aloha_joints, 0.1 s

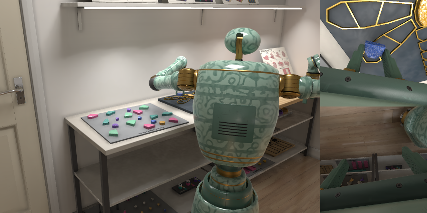R joints 73 84 -43 123 -133 133 109, 399 -401 152, 0 0 -100, -87 49 0, 110. L joints 77 50 -47 86 124 -140 96, 568 369 80, -1 1 -100, 28 -96 -1, 38. Torso joints 212. Base. Camera -1323 6 638, 91 24 -32, 26 -97 0
[1.336, 0.867, -0.826, 1.499, 2.164, -2.449, 1.682, 0.34, 1.280, 1.467, -0.752, 2.143, -2.318, 2.323, 1.896, 1.00, 0.212, 0.000, 0.000, 0.000]

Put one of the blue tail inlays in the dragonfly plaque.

[1.424, 0.721, -0.906, 1.359, 2.101, -2.402, 1.949, 0.31, 1.279, 1.469, -0.751, 2.144, -2.314, 2.320, 1.897, 1.00, 0.212, 0.000, 0.000, 0.000]
